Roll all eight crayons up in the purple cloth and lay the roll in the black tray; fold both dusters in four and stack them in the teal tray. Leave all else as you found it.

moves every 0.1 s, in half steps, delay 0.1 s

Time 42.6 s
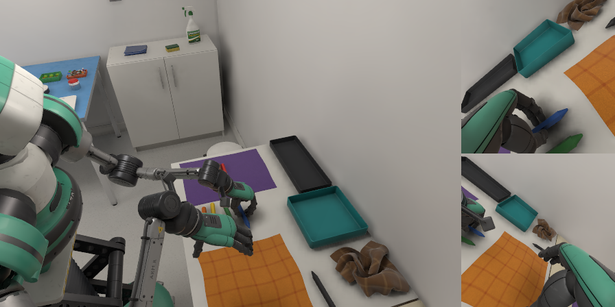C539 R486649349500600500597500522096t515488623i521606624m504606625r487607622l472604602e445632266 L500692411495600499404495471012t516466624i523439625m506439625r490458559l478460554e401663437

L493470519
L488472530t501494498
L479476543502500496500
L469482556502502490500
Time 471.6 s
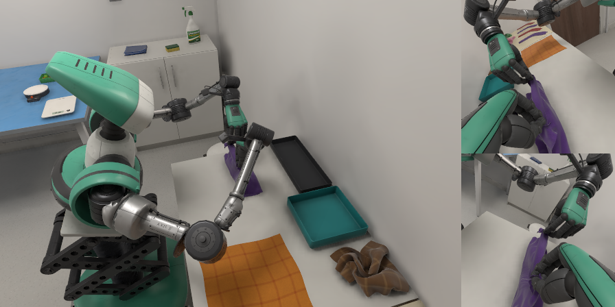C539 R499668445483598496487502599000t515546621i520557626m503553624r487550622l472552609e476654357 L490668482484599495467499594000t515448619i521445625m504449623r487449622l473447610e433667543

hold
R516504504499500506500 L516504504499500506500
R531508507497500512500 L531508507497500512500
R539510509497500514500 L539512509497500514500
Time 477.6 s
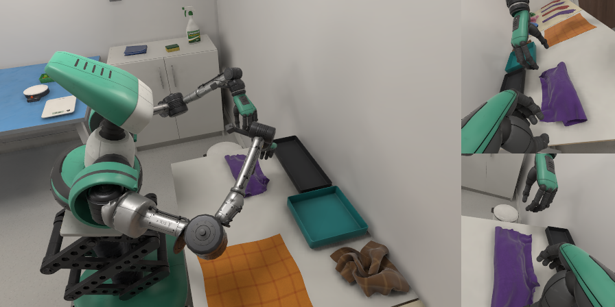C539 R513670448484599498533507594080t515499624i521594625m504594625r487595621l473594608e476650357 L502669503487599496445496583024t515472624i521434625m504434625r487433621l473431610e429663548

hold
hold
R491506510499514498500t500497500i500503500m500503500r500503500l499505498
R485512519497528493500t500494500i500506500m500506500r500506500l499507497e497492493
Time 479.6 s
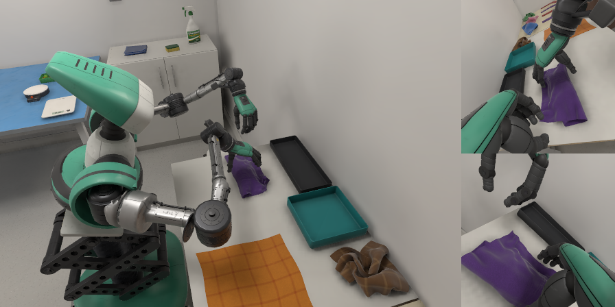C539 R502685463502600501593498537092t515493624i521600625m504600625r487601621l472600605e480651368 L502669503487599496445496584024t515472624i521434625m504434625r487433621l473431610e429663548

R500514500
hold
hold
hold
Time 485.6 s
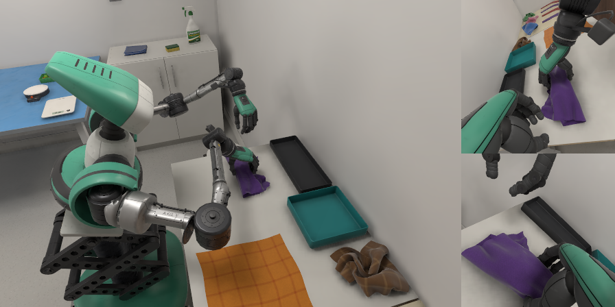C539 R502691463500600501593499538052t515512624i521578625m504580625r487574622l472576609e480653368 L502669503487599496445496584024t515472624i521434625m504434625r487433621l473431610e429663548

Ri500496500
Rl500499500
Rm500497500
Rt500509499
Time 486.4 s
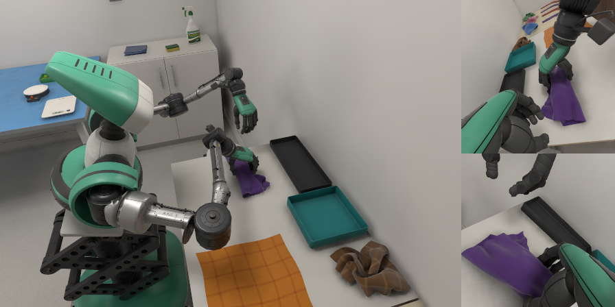C539 R502691463500600501593500538050t515513624i521577625m504579625r487574622l472575609e480653368 L502669503487599496445496584024t515472624i521434625m504434625r487433621l473431610e429663548

R506488499t500509499m500497499r500498500l500499500
R506484501i500496500m500497500r500498500l500498500
R508484502500502498500t500505500i500497500m500497500r500498500
R510482502500504498500t500505500i500496500m500497500r500497500l500497500
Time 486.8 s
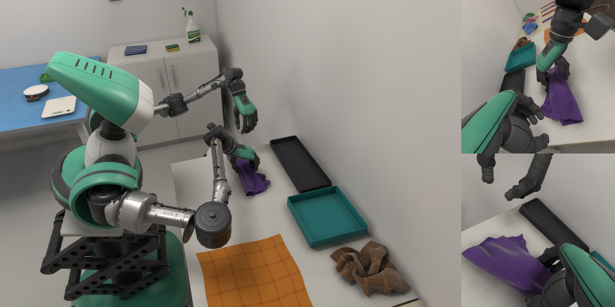C539 R503688463500600501593500538039t515521624i521574625m504576625r487572622l472574609e480652368 L502669503487599496445496584024t515472624i521434625m504434625r487433621l473431610e429663548

R510482500t500506500i500496500m500497500r500497500l500497500
R512482501500502498500t500507499i500495500m500496500r500497500l500497500
R516482502500504498500t500500501i500498501r500496500l500496500
R520482503500504498500t500501501i500497500m500496500r500495500l500495500
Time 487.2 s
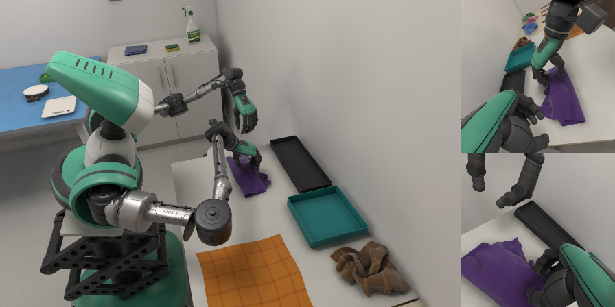C539 R505685463501600501593499536030t515526624i521569625m504572625r487569622l472571609e480651369 L502669503487599496445496584024t515472624i521434625m504434625r487433621l473431610e429663548

R524484504500504498500t500501501i500496500m500496500r500495500l500495500
R520488503t500504500i500495500m500496500r500495500l500495500
Rt500504500i500496500m500496500r500495500l500495500
Rt500504500i500495500m500496500r500495500l500495500
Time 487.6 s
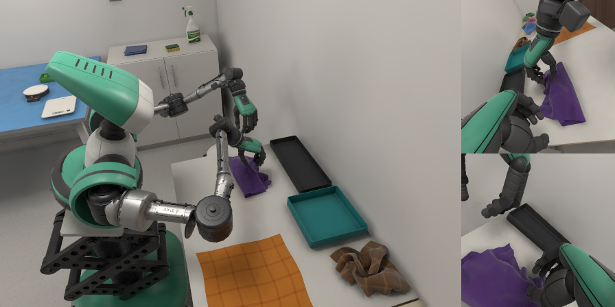C539 R510681464502600501594498533023t515528624i521565625m504567625r487563622l472565609e481649371 L502669503487599496445496584024t515472624i521434625m504434625r487433621l473431610e429663548

Rt500504500i500495500m500496500r500495500l500495500
Rt500504500i500495500m500496500r500495500l500495500
Rt500504500i500495500m500496500r500494500l501495500
Rt500504500i500495500m500496500r500495500l501495500
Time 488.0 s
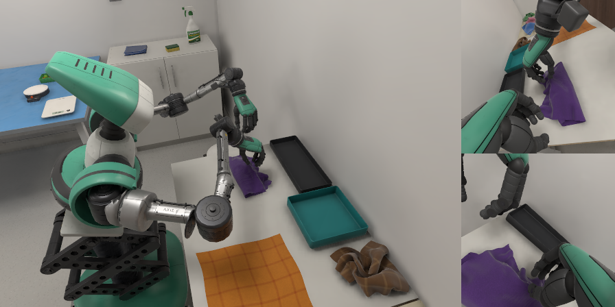C539 R510681464502600501594497533011t515534624i521558625m504562625r487556622l472558609e481649371 L502669503487599496445496584024t515472624i521434625m504434625r487433621l473431610e429663548

Rt500505500i500495500m500496500
Rt499505500i500495500m500496500l500498500
R500498498t499496500i500504500m500502500r500508500l500507500 L499500498500498500500t500503500i500497500m500497500r500497500l500497500
R501496486501498502500t500489500i500512500m500508501r500514500l500510500 L496504491500486498500t500509500i500491500m500491500r500491500l500492500
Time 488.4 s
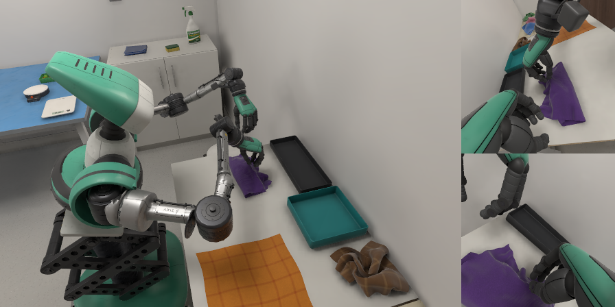C539 R510681464502600501594497533001t515539625i521553626m504557625r487551622l473553609e481649371 L502669503487599496445496584024t515472624i521434625m504434625r487433621l473431610e429663548

R500494473503498503500t500484500i500519501m500514501r500518500l500514500 L495508486501472496500t500514500i500486500m500486500r500487500l500488500
R502492467505498503500t500482500i500519500m500516500r500518500l500518500 L492508482501466494500t500517500i500484500m500483500r500486501l500484500
R502492466505496503500t500482500i500518500m500516500r500517500l500514501 L492508482501466494500t500515500i500485500m500485500r500485500l500485499
R502492467505496503500t500482500i500517499m500518500r500514500l499521500 L492510482501466496500
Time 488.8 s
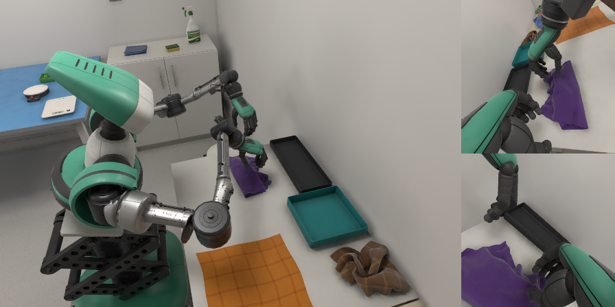C539 R511680459501600503594498534031t515524625i521570626m504570626r487570622l473569609e479650365 L501671500490599495432497573051t515486624i521420625m504420625r487421622l473417610e425665550

R502494467503496505500t500486500i500514500m500514500r500514500l500514499 L494510482501466496500l500497499
R501494469503496505500 L494510482501466494500
R501496471505498503500t500502500i500498500m500498500r500500499l501498500 L492512482501466494500t500502500i500499500m500499500r500499500l499498499
R500498475503498503500t500499500i500501500m500501500r500502500l500505498 L492512482499466498500t500507500i500494500m500493500r500493500l500494497
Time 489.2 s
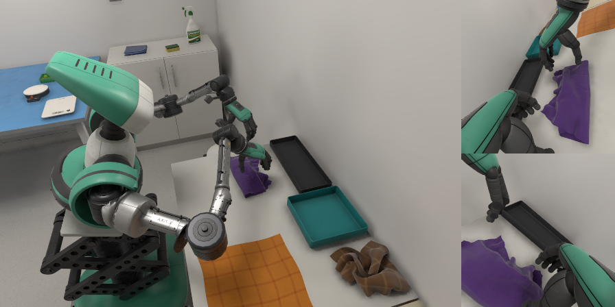C539 R511679453498600506593499537066t515507625i521588626m504587626r487586622l472588610e476651357 L500673497494600494417499555069t515495624i521411625m504411625r487411621l473410609e421667552

R499500479503498503500t500493500i500507500m500507500r500508500l500508498 L493512484496466501500t500512500i500488500m500488500r500488500l499490495
R500504484t500486500i500514500m500514500r500513500l499513495 L493512484496464501500t500512499i500489500m500488500r500488500l499489495
R497506485504498501500t500485499i500514499m500515500r500512500l499514494 L493512484496464501500i500493499l499491496
R497504487r500509500l499511495 L493512484496466501500i500498500
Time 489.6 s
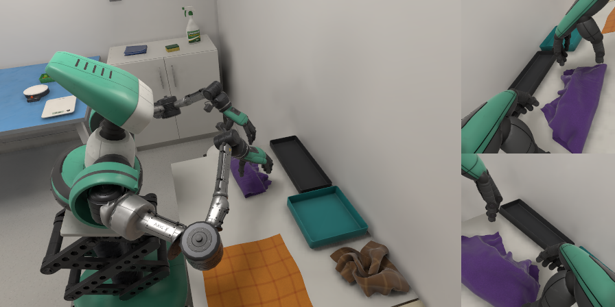C539 R511679448496599509592500538081t515499625i521596626m504594626r487595622l473592608e474652352 L499676492498600491404500528092t515507624i521399625m504400625r487399622l473404606e419669552

R497504487503500503500r500506500 L493514484496466501500e503502497
R497506487503500503500 L493514486496464501500
R496508489 L495514488496466501500
R498512491502498500500 L496516491498480501500
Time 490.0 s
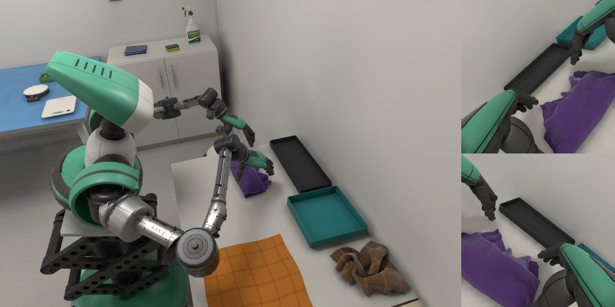C539 R510680445495599512592500539096t515490624i521603625m504604626r487605622l472603603e472652348 L497679489500599487400500501096t515509623i521397625m504397625r487397622l472398604e420670552

R499516496 L497518493
R500518498500500500500 L499520496
R500520500 L499520498
R500520500 L500520500
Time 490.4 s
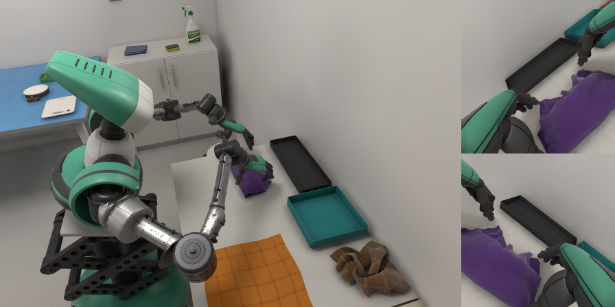C539 R510683444494599513592500540096t515490624i521603625m504604626r487605622l472603603e470654346 L497683487501599486400500493096t515509623i521397625m504397625r487397622l472398604e420672551

R500518500e499500496 L500518498
R498510500 L500510498
hold
hold
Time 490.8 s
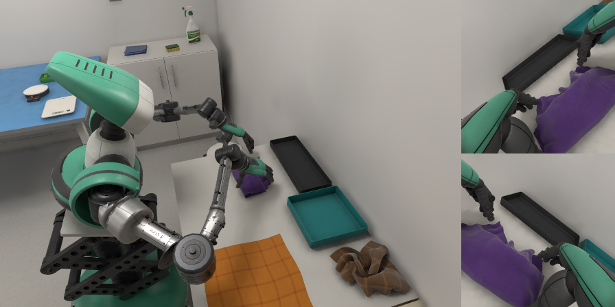C539 R510687444494599513592500540096t515490624i521603625m504604626r487605622l472603603e470654346 L497687487500599486400499493096t515510623i521397625m504397625r487397622l472398604e419674551

R500500500
R500502500 L498502500
R500508502502506500500 L498510500498494500500
R500516502504514501500 L499516498496488499500
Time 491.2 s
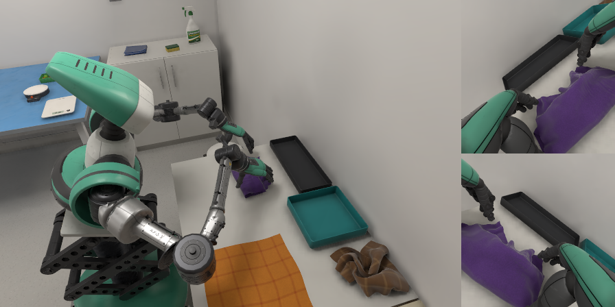C539 R510687444495599513592500540096t515490624i521603625m504604626r487605622l472603603e470654346 L497687487501599486400500493096t515509623i521397625m504397625r487397622l472398604e419674551

R501520502504516501500 L499518498496486499500
R501520502504516501500 L499520496496488499500
R500518502 L499518498496492499500
R500516502 L500516500
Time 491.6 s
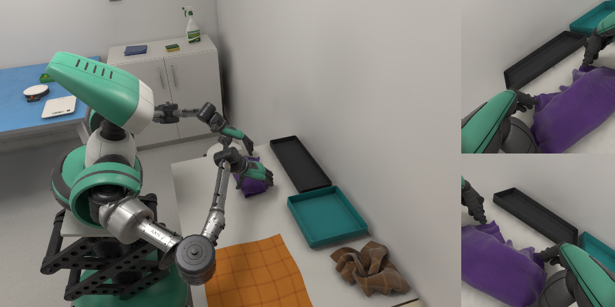C539 R510691444495599516595500531096t515490624i521603625m504604626r487605622l472603603e470657346 L497691487502599484401500485096t515510623i521397625m504397625r487397622l472398604e418676550

R500516500 L500516500
R500514500 L500516500
R498508500
L498502500
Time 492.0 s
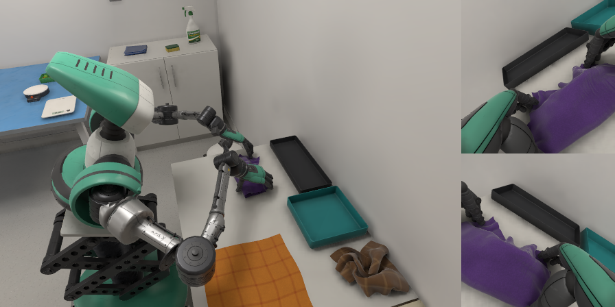C539 R510695445495599516596500528096t515490624i521603625m504604626r487605622l472603603e470658346 L497695486503598483402500482096t515510623i521397625m504397625r487397622l472398604e417677550

R500500500
hold
hold
Rt500503501i500498501m500498500r500498500l500498501 Lt500497501i500502500m500502500r500502500l500501501
Rt500504501i499500500m500501500r500495500l500496502
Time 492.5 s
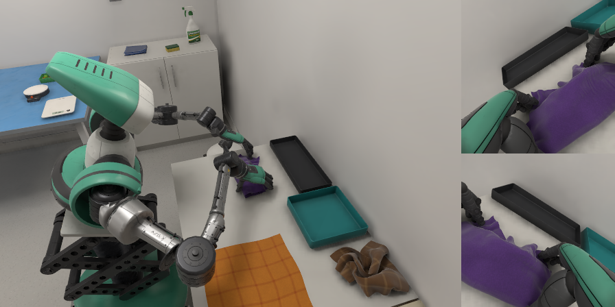C539 R510695445496599516596500528096t515490624i521603625m504604626r487605622l472603603e470658347 L497695486503598483402500482096t515510623i521397625m504397625r487397622l472398604e416677550

R498500500t500511503i499496501m500499500 Li500502500
Rt500501500i500499500m500497500r500499500l500501500
Rt500506501i500497501m500498500r500498500l500499501
Rt500513501i500494501m500496500r500497500l500498501
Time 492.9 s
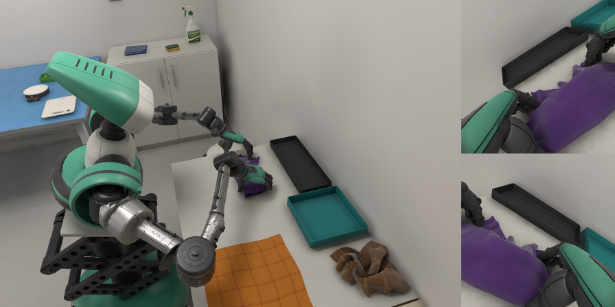C539 R510695445496599516596500528089t515497626i521600626m504603626r487600622l472600605e470658346 L497695486503598483402500482092t514507624i521400625m504399625r487398622l472399604e416677550

Rt501521501i500489502m500494500 Lt500498500i500503500m500503500r500503500
Rt501518501r500498500l500498501 Lt500496501i500502500m500501500r500506500l500504502
Rt501512499i500493500m500494500r500497500l500498501 L500500498t501489502i500505501m500503500r500506500l500505503
Rt500503499i500497499r500496500l500496502 Lt500498500i500501500m500501500r500502500l500501500
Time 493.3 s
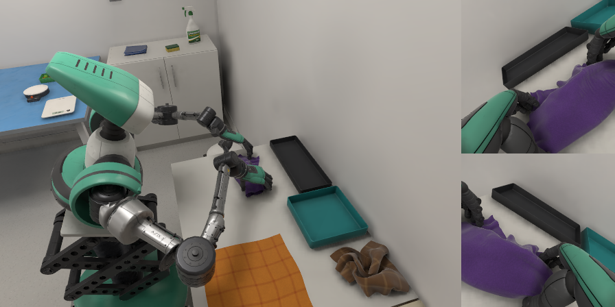C539 R510695445496599516596500528065t515514627i521591628m504598625r487598622l472598606e470658346 L497695486503598483402500482088t515505625i521402625m504401625r487401622l472400605e416677550

Rt500496499i500501499m500498500r500496500 Lt500494500i500504500m500503500r500503500l500503501
Rt500503498i500492498m500488500r500492500l500493502 Lt500491501i500506501m500504501
Rt500502498i500492498r500491500 Lt501486501i499508501m500505500r500504500l500501501
Rt500498499i500497499m500494500r500496500l500497501 Lt501485500i499509501m500506500r500503500l499500500
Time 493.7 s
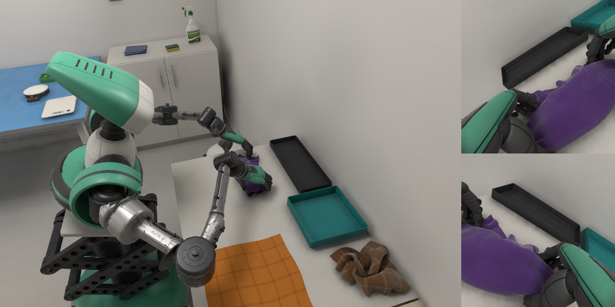C539 R510695445496599516596500528058t516517625i521586627m504593625r487592622l472593608e470658346 L497695486503598483402500482076t515496626i521407626m504403625r487406621l473408608e417678550

Rt499486500i500509500m500505500r500504500l500504499 Lt500489499
R498500501t499481500i500514500m500510500r500509500 Lt500496499i500503499m500503500r500503500l500502501
Rt500484500m500509500l500505498 Lt500499499i500504499m500506500r500507500l501506501
R500500500m500507500 Lt500499499i501506499m500509500r500512500l501511501
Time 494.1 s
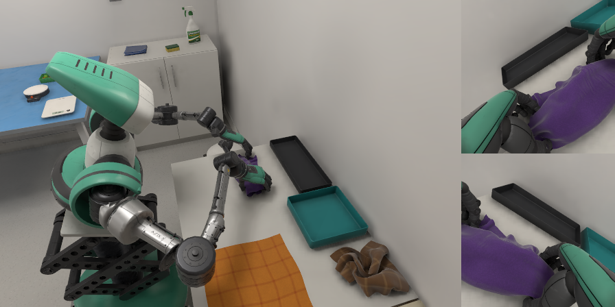C539 R510695445496599516596500528062t515511625i521587626m504588625r487590622l472592608e470658346 L497695486503598483402500482055t516482626i520415627m504409625r487409621l472408608e417678550

Lt500500499m500508500r500511500l500511500
Li500504499m500507499r500509500l500508500
Rt500503500i500498500m500498500r500498500l500498501 Li500503500m500504500r500506500l500505500
Rm500499500r500495500l500496502 Lt499504500i500498500m500499500r500499500l500498501
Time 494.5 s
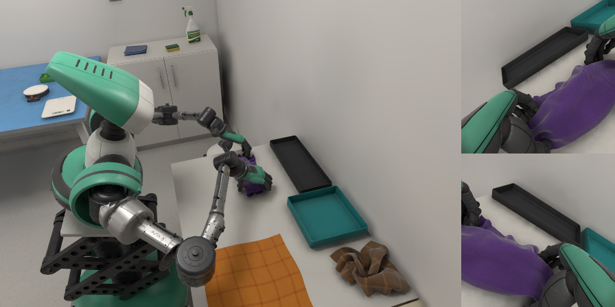C539 R510695445496599516596500528083t515498624i521594625m504597625r487595622l472596607e470658347 L497695486503598483402500482047t516482624i521421626m504419625r487422622l473421609e417678550

Rt500511501i500494501m500497500r500495500 Lt499511500i500491500m500492500r500489501l499489500
Rt500501500i500499500m500499500r500499500l500499500 Lt499515500i500486500m500488500r500484500l500487499
Rt500507500i500496500m500497500r500497500l500497501 Lt500513500r500487500
Rt500496499i500502499m500497500r500502500l500502499 Ll501495499
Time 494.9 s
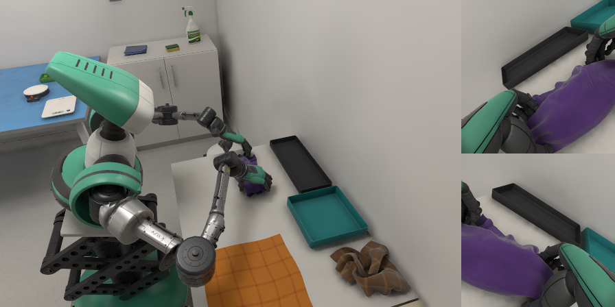C539 R510695445496599516596500528073t515505625i521590626m504595625r487591622l472592608e470658346 L497695486503598483402500482058t515489624i521416626m504415625r487417622l472414610e417678550

Ri500502500m500497500 Ll500496499
Rm500498500
Rt500501500i500498500m500496500r500498500l499502500 Lt500497500i500502500m500502500r500502500l500501500
R498500501t500505500i500497500m500499500r500494500l499498501 Lt500496500i500501500m500501500r500506500l500505502
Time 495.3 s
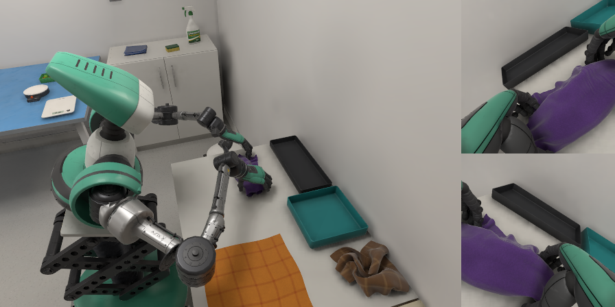C539 R510695445496599516596500528075t515502624i521592625m504592625r487592622l473590609e470658346 L497695486503598483402500482076t515499624i521408626m504408625r487408622l472407608e417678550

Rt500511500i500494500m500498500l500497501 L500498498t500489500i500505500m500503500
Rt499500500i500499500r500500499l500501500 Lt500498500i500501500m500501500r500502500l500501501
Rt500497500i500501500r500502500 L500500500t500502500r500498500l500498499
Rt500498500i500499500m500496500r500499500l500500499 Lt500502500i500502500m500503500r500500499l500500499
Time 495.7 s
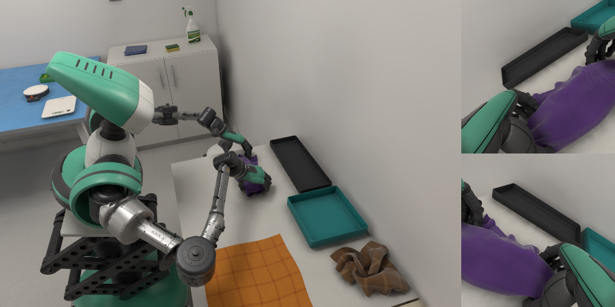C539 R510695445496599516596500528064t515509624i521587625m504590625r487587622l472589609e470658347 L497695486503598483402500482065t515491625i521412626m504411625r487413622l472411609e417678550

Rm500495500r500498500 Lt500494500m500501500r500504500l500503500
Lt501485499i500506500m500503500l500502500
Lt500499500i500501500m500501500r500501500l499498499
Rt500503500i500497500m500497500r500497500l499502499 Lt500493500i500506500m500506500r500505500l499501498
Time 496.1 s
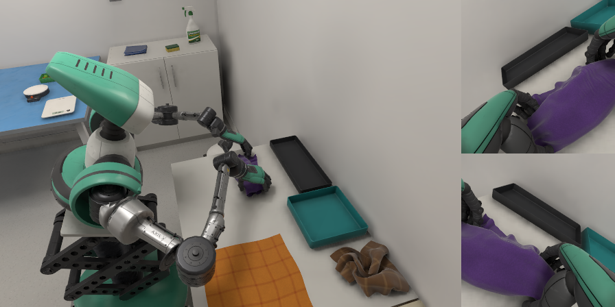C539 R510695445496599516596500528064t515507624i521587625m504586625r487587621l473586610e470658347 L497695486503598483402500482060t515488624i521414626m504412625r487415622l474417611e417678550

Rt500506500m500499500r500494500l499497499 Lt500488498i500510499m500508499r500507500l499503498
R498500500t500502500i500498500m500499500r500498500l499502499 L500498498t500490499i500507500m500506500
Rl499502499 Li500505500m500505500r500507500l499505499
Rl500502499 Li500503500m500505500r500507500l500506500
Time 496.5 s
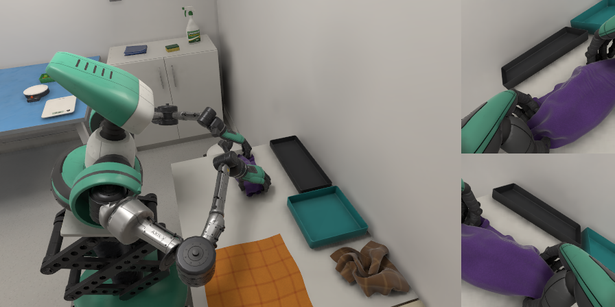C539 R510695445496599516596500528058t515511624i521584625m504584625r487583621l473584610e470658347 L497695486503598483402500482040t515477623i521423625m504420625r487421622l473420609e417678550

Rt500502500i500497500m500497500r500498500l500498500 Lt500501501m500504500
Rt500504500i500498500m500499500r500495500l500494500 Lt500503501i500499500m500501500r500501500l500500501
Rt500511499i500495500m500498500r500495500 L500500500t500507500i500496500m500497500r500494500l500494500
Rt500502500i500499500r500498500l500498500 Lt500509500i500494500m500495500r500491500l500492500
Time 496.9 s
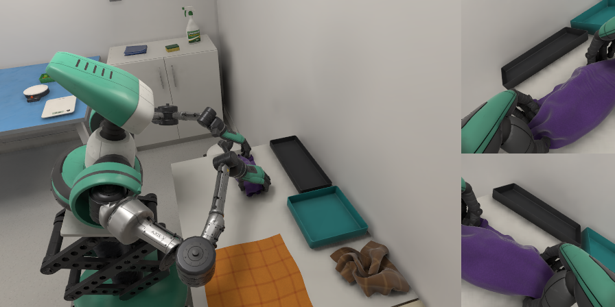C539 R510695445496599516596500528056t515512624i521582625m504583625r487582621l472584609e470658347 L497695486503598483402500482038t515478624i521425625m504424625r487428622l473425609e417678550

Rt500498500r500502500l500502500 Li500495500l500493500
Rm500499501 Lr500496500
Ll500499500
Rm499499501
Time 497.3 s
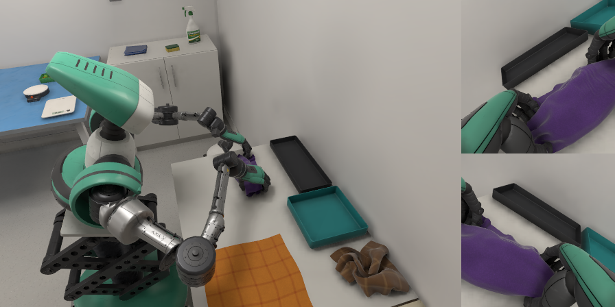C539 R510695445496599516596500528053t515513624i521581625m504582625r487581621l472583609e470658347 L497695486503598483402500482053t515487624i521419625m504419625r487419622l472416610e417678550

R498500501t500502500i500497500m499497500r500497500l500498500 Lt500498500i500503500m500502500r500502500l500501500
Rt500504500i500498500m500499500r500494500l500494500 Lt500492500i500504500r500506500l500506500
Rt501511499i500495499m500497499 Lt501484498i500508499m500503499
Rt501518498i500492499m500496499r500496500l500496500 Lt501478496i500510499m500505499r500505500l500505500
Rt501514498m500495499r500497500l500497500 Lt501487498m500505500r500504500l500504500
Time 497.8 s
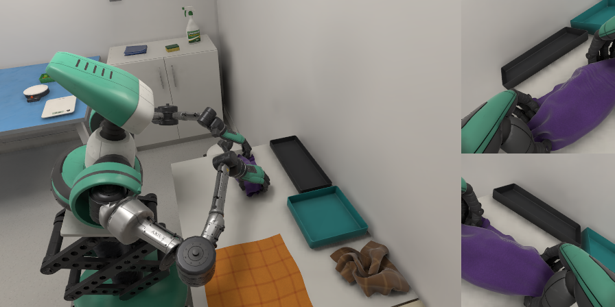C539 R510695445496599516596500528047t515517624i521578625m504580625r487577621l472578609e470658347 L497695486503598483402500482042t515479624i521423625m504421625r487423622l472421609e417678550

Rt500506499m500496500r500496500l500496500 Lt500497500i500504500m500504501r500505500l500505500
Ri500497500m500496500r500494500l500495500 Lt499503501m500504500r500506500l500506500
Rt499497501i500499500l500496500 Lt499504501m500503500r500505500l500505500
Rt499497501l500497500 Lt499504501r500504500l500504500
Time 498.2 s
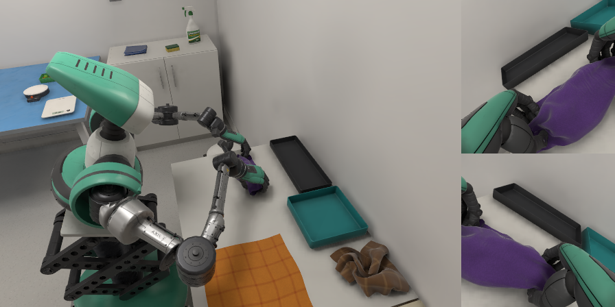C539 R509696445495599516596500528029t516529622i521572625m504575624r487573621l472574609e470659347 L497695486503598483402500482024t516468622i521431625m504426625r487428622l472426609e417678550

Rt500497501r500498500l500498500 Li500499500
Rt500498501i500500501m500500501l500498500 Lt500503501
Rt500498501
Rr500499500 Lt500502501i500500501r500501500l500501500
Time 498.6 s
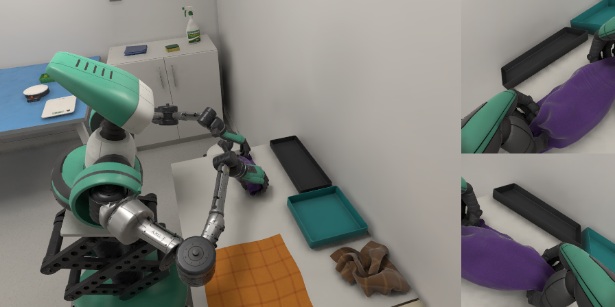C539 R510695445495599516596500528032t515525624i521571625m504573625r487568621l472570609e470659347 L497695486503598483402500482028t515472623i521430625m504429625r487433622l472431610e417678550

Ri500499500m500499500r500498500l500498500
Rt500501500m500498500
Rr500498500 Li500501500m500501501r500501500l500501500
Rl500499500
Ri500499500 Lr500501500l501501500
Rl500499500 Lt500499500i500501500m500501500r500501500l501502500
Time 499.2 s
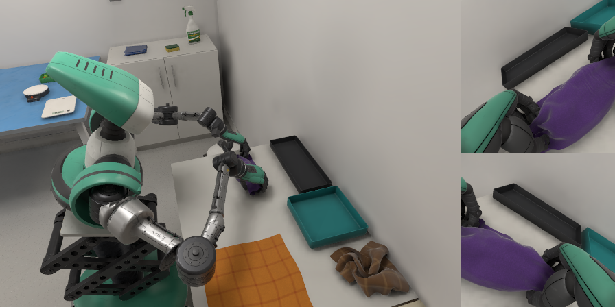C539 R510695445496599516596500528031t515525624i520570625m504571625r487565621l472568609e470658347 L497695486503598483402500482029t515474624i521430626m504430626r488435622l472433610e417678550

Rr500499500
Rm500499500 Lr500501500
Rm501500500r500501500l500501500 Lt500501500r500499500l500498500
Rt500497500i501502500m500501500r500505500l500505500 L500500498t500504500i500498500m500498500r500495500l499494500
Rt500496500i501503500m500503500r500508500l500508500 Lt500506500i500496500m500497500r500491500l500491500
Rt500496500i500503500r500507500l500507500 Lm500497500l500492500
Rm500503500 Lm500497500
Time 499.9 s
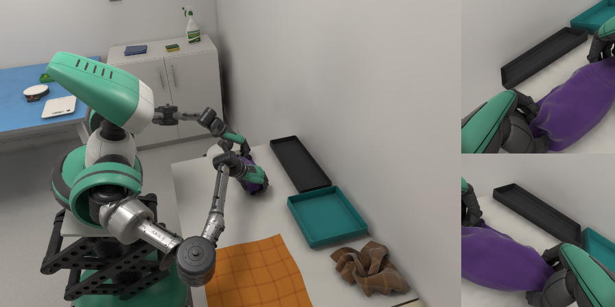C539 R510695445496599516596500528032t515524624i521571626m504571625r487568621l472570609e470658347 L497695486503598483402500482031t515476624i521430626m504429625r488432622l472430610e417678550

Rr500502500
Rt500499500 Lm500499500
Rt500502500i500498500m500500501r500499500l500499500 Lt500498500i500502500m500502500r500502500
Ri500499500r500495500l500495500 L500498500t500496500m500501500r500506500l500506500
Rt501510498i500495499m500498500 Lt501485497i500508498m500504499
